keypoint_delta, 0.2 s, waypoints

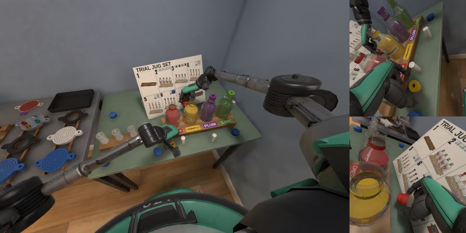R 77 504 513, -5 98 -17, -96 0 28, 11, tips 14 29 123, 18 67 125, 7 44 63, -10 41 57, -22 41 52. L -7 532 269, 0 100 1, -60 0 -80, 43, tips 15 -7 125, 15 -86 125, 7 -44 74, -10 -40 66, -21 -39 59. Base. Head -14 48. Camera 571, 1 78 63, 100 -2 0

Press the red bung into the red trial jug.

R499469505488500503510500497t506531488i503468486m500502499r499501499l500500500 L500500500497500496503500503t501500500i500499500m500500500r500500500l500500499 B500500500 E500500
